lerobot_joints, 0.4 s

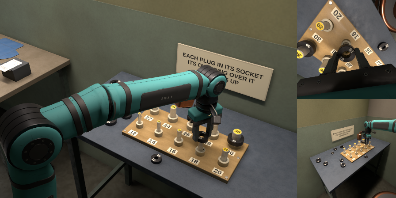R joints 26 2 98 0 80 -82, 615 -264 90, 0 0 -100, -83 55 0, 46. Camera -194 -516 830, 71 41 -58, 50 -86 0
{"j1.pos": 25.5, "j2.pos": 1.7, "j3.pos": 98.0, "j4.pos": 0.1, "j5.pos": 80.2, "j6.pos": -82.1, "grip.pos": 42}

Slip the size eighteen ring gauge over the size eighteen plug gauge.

{"j1.pos": 25.5, "j2.pos": 2.0, "j3.pos": 100.2, "j4.pos": 0.1, "j5.pos": 77.7, "j6.pos": -82.1, "grip.pos": 37}
